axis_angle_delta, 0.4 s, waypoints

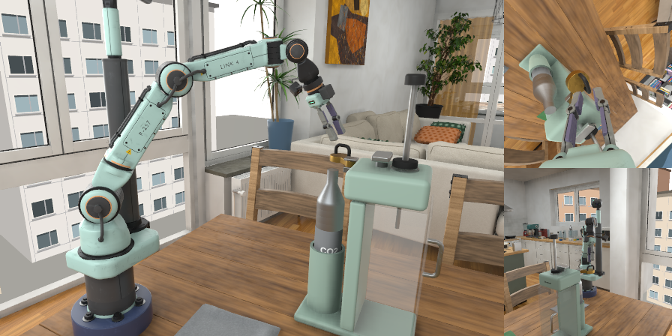R 384 347 421, 40 29 -87, 29 86 42, 19. Camera 606 -471 551, -46 85 -26, 88 48 1

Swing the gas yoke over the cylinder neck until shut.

position: 1.3 0.9 -2.7; rotation: -0.10 -0.51 0.85 0.1
